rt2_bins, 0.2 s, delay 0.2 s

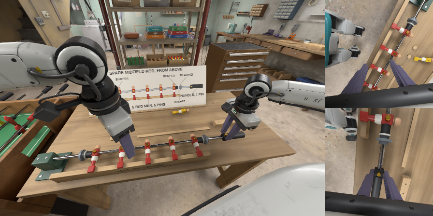R 311 -422 924, 0 -3 -100, 97 -24 1, 30. L 358 15 1039, 0 0 -100, 93 37 0, 70. Base. Head -22 42. Camera 148 -31 1357, 69 -28 -67, -37 -93 0

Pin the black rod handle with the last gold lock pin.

0 128 128 139 128 128 128 196 128 128 128 128 128 128 116 128 128 128 128 128
